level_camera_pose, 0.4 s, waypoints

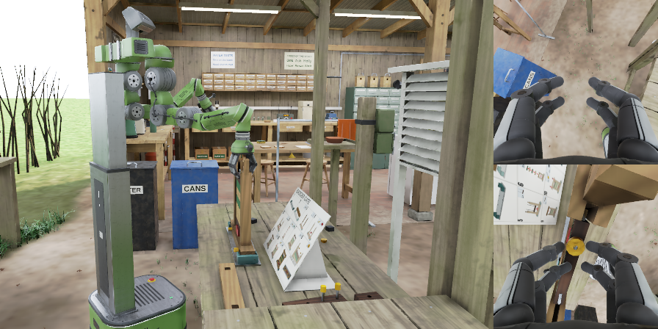R -16 335 1619, 0 100 0, -91 0 -42, 31, tips 18 -24 146, 18 23 146, -18 16 144, -18 -15 144. L -230 156 2643, 37 82 44, 48 23 -85, 37, tips 18 27 147, 18 -26 146, -18 -26 146, -18 26 146. Base. Camera 1364, 0 18 98, 100 -1 0
R496584655500600500409500458031t500500500i500500500m500500500r500500500 L443539911537582544548523415037t500500500i500500500m500500500r500500500 B500500500

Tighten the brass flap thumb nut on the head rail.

R495584654500600500435500424034t500498500i500501500m500507501r500491502 Lt500499500i500501500m500501500
